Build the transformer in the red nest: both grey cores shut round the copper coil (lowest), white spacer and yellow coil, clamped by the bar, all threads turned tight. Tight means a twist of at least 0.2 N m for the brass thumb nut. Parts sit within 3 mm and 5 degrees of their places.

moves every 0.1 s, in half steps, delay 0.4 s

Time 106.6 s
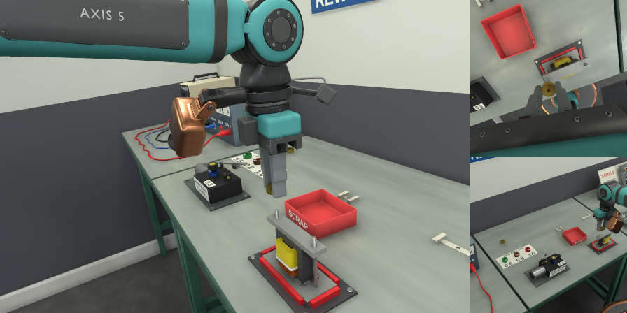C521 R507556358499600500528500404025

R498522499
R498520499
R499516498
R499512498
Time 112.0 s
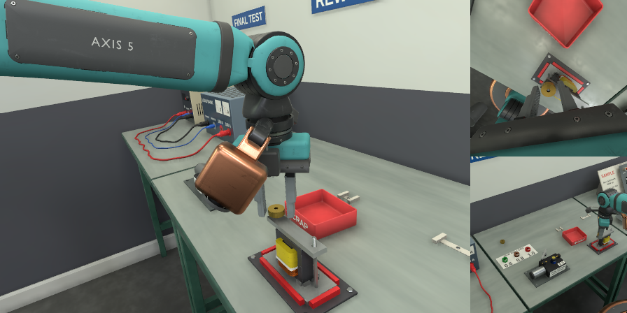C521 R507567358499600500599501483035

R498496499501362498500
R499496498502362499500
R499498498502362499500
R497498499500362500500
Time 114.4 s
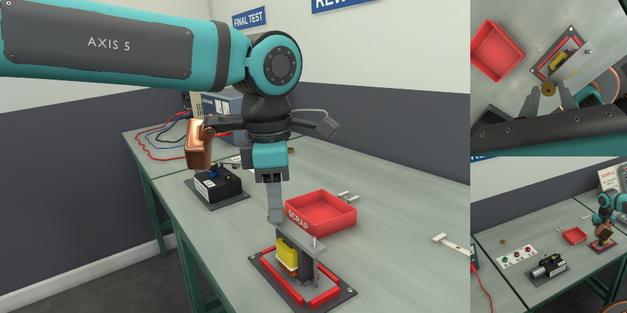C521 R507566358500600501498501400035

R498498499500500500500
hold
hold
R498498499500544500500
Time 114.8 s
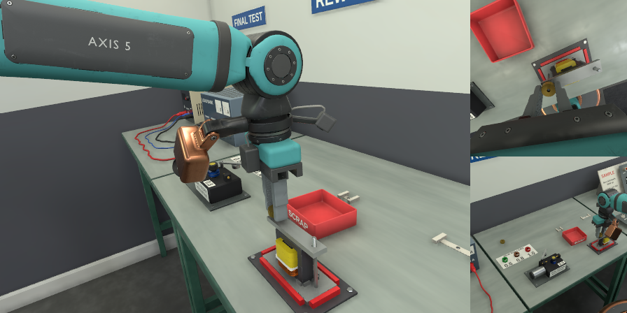C521 R507566358500600500528500404025

R498498499500590500500
R498498500500624500500
R498498498502634500500
R498498498502636500500
R499498498500638500500
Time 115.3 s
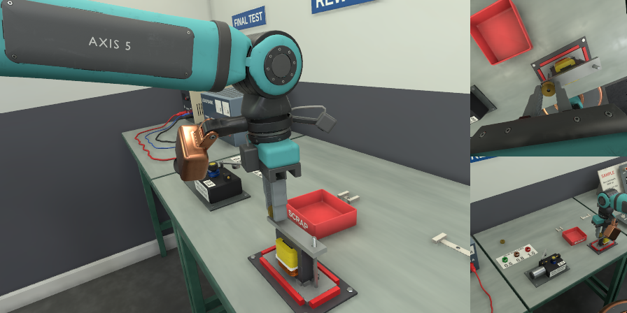C521 R507566358500600500516500401024

R499498498500638500500
R499498498500638500500
R498498499501638498500
R498498499501638498500
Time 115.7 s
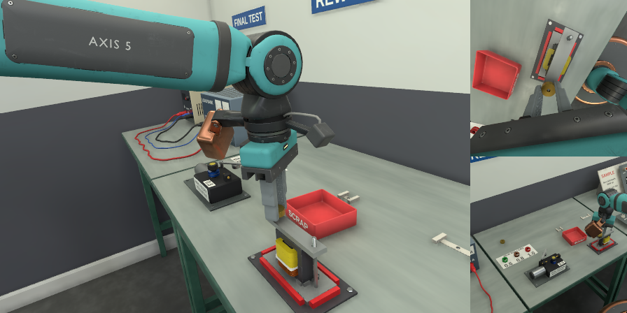C521 R507566358500600500442500419024

R498498500500638500500
R498498498500638500500
R498498498500638500500
R497498499500638500500
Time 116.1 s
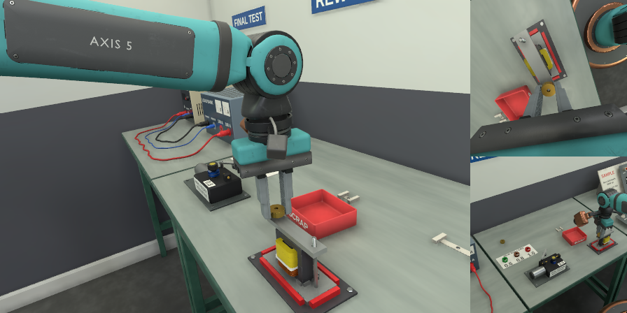C521 R507566358500600500401500486024

R499498498500638500500
R499498499500638500500
R498498499500638500500
R498498499500638500500
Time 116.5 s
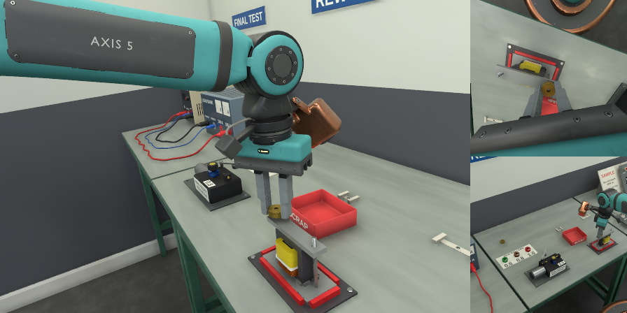C521 R507566358500600500422500563024

R498498500500638500500
R498498500500638500500
R498498498500638500500
R497498499500638500500
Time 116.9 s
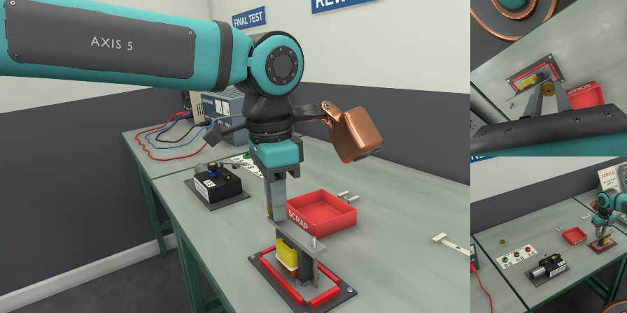C521 R507566358500600500492500600024

R499498498500638500500
R499498499500638500500
R498498499500638500500
R498498499500638500500
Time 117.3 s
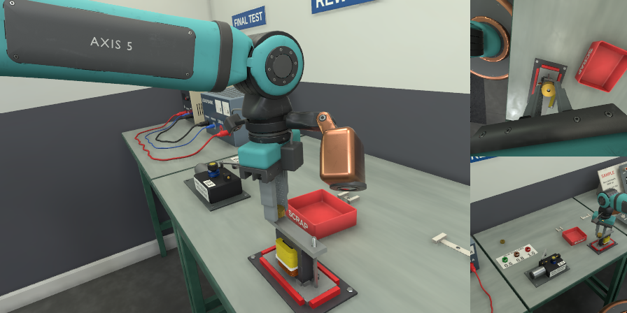C521 R507566358500600500567500574024

R498498500500638500500
R498498500500638500500
R498498499500624500500
R499498498500600500500
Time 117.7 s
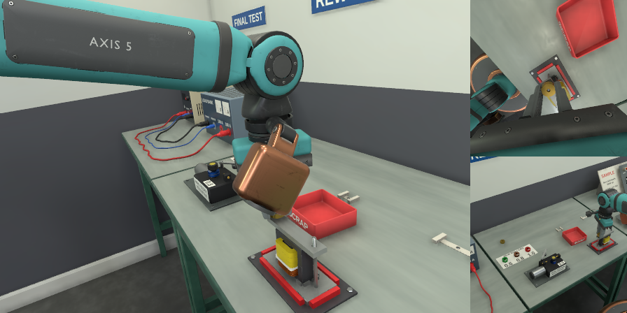C521 R507566358500600500600500503024

R499498498500568500511
R499498499500536500500
hold
hold
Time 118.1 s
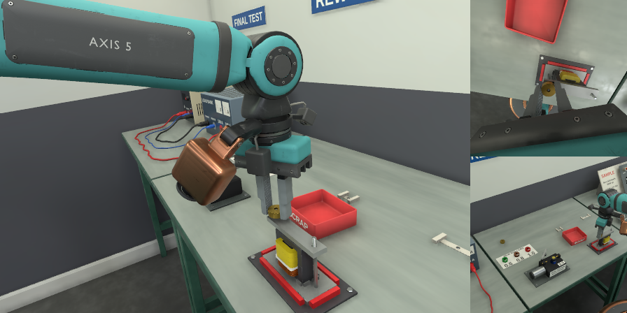C521 R507566358500600500573500432024

hold
hold
R498498499500456500500
R498498499500410500500
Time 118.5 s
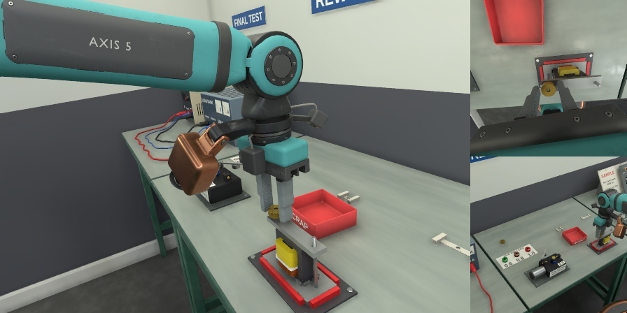C521 R507566358500600500556500417035

R498498499500376500500
R500498500500366500500
R500498500500362500500
R498498501500362500500
R498498498500362498500
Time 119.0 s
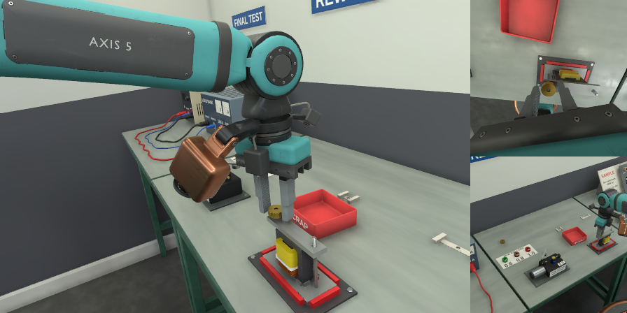C521 R507566358500600500579500438035

R498498498500362498500
R499498498500362498500
R498498499500362500500
R498498499500362500500
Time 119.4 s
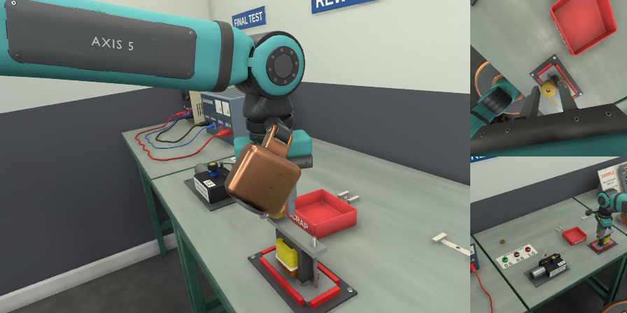C521 R507566358499600500599501514035

R497498500500362500500
R497498499501362497500
R497498499501362497500
R500498498502362498500
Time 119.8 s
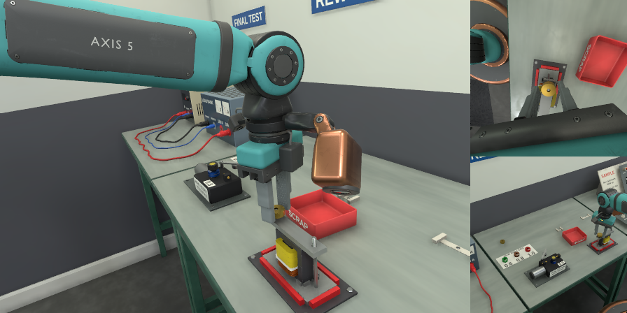C521 R507566358499600500558501581035

R500498498500362500500
R500498500500362500500
R498498499500362500500
R498498499500364500500
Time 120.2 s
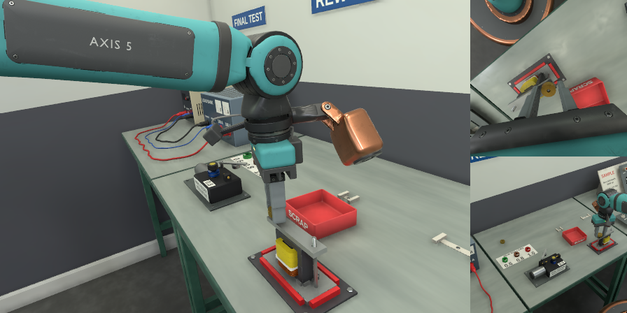C521 R507566358500600500481500598035

R499498498500364500500
R497498499500362500500
R498498499501362502500
R498498498500362502500
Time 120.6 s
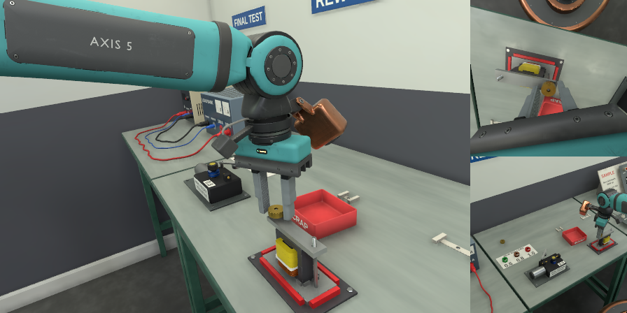C521 R507566358500600500415500553035

R500498500500362500500
R500498500500362500500
R498498499500362500500
R499498499500362500500
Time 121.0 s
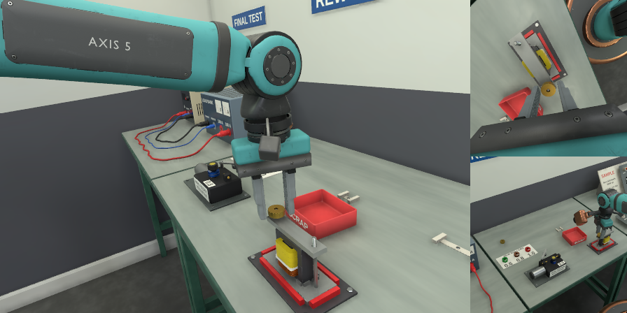C521 R507566358500600500403500475035

R499498498500362500500
R499498498500376500500
R498498498498400500500
R498498500498434500465
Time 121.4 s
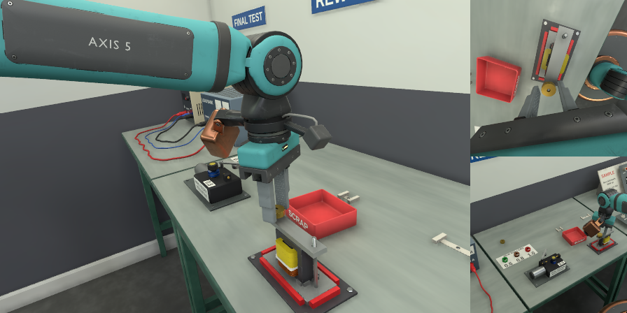C521 R507566358501600500451500413035

R498498500500464500500
hold
hold
hold
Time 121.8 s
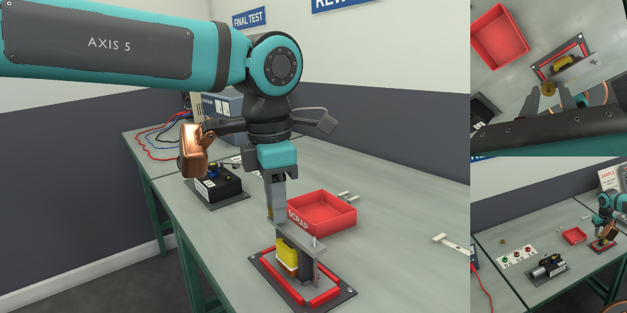C521 R507566358500600500518500402035

hold
R498498499500546500500
R498498499500590500500
R498498500500624500500
R498498500500634500500
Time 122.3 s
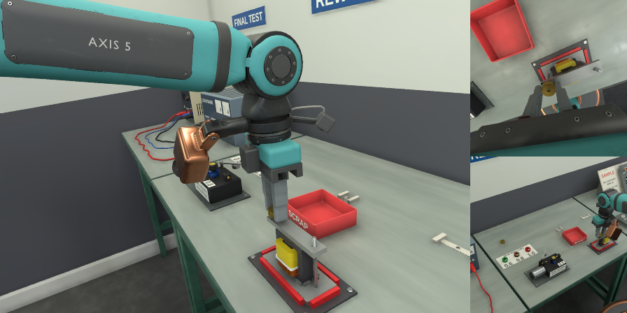C521 R507566358500600500528500404026

R498498498500638502500
R499498498501638502500
R499498498500638500500
R499498499500638500500
